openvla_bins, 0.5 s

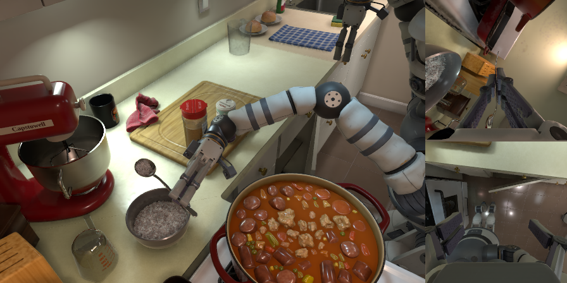R 415 -279 982, 5 76 64, 49 -58 65, 120. L -70 118 677, -42 67 -62, 39 -48 -79, 2. Camera 687, -5 -76 -64

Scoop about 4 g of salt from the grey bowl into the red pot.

128 128 128 128 128 128 255 124 125 116 128 149 134 1
